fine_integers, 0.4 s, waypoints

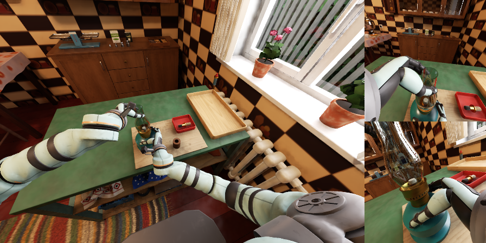R 538 -13 821, 68 61 -40, 69 -71 9, 81, tips 9 -9 103, 18 89 104, 2 86 106. L 541 -6 981, 36 -67 -65, -89 -45 -2, 34, tips 13 -12 104, 18 -58 105, 4 -60 105. Base. Camera 151 -38 1327, 62 -26 -74, -33 -94 5
53802,-1316,82108,-21785,-9633,-14785,8060,881,-948,10320,1764,8927,10416,233,8575,10575,54091,-602,98149,21471,-13361,10034,3436,1316,-1212,10442,1766,-5820,10517,392,-5997,10528,0,0,0

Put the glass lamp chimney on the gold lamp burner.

50579,-4417,85108,-21914,-9685,-14669,4414,393,1542,10581,1753,8840,10427,244,6766,10458,54157,-413,98149,21474,-13366,10032,4443,1312,-640,10445,1785,-6650,10518,372,-6770,10531,31,-51,-2
